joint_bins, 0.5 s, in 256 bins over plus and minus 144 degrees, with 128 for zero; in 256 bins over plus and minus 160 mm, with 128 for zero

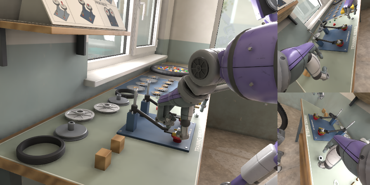R joints -8 61 -20 123 48 -32 -18, 258 -212 34, 0 0 -100, 62 78 0, 23, tips 15 20 124, 15 73 125, 6 44 75, -10 40 66. L joints -11 65 -6 130 52 -39 -8, 296 230 102, 1 -1 -100, -71 71 -1, 19, tips 16 -23 107, 17 -71 107, 6 -43 74, -10 -40 66. Torso joints 471. Base. Camera 231 756 349, 29 -92 -27, -94 -33 10

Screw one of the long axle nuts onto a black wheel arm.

129 126 126 125 129 130 126 34 128 134 128 128 121 128 128 128 128 128 128 128 128 128 128 128 128 128 128 50 128 128 128 128 128 128 128 128 128 128 128 128 128 128 128 128
